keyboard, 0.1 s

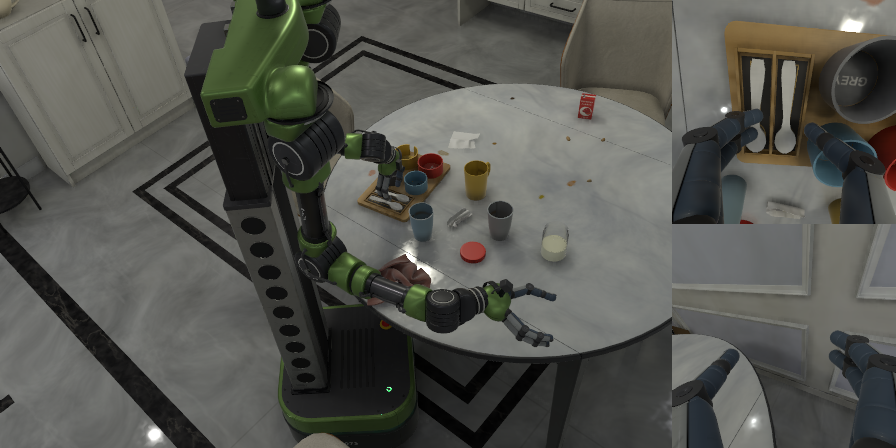R 293 1199 827, 92 26 -30, -31 0 -95, 100, tips 0 -59 145, 12 58 146, -12 58 146. L -22 1383 1497, 0 100 0, 60 0 80, 48, tips 0 31 145, 12 -31 147, -12 -37 147. Base. Camera 2188, -10 71 70, 99 15 0

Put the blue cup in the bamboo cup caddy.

L> d5 r12 s15 z41 thumb 0 3 0 index 0 -3 0 middle 0 -2 1
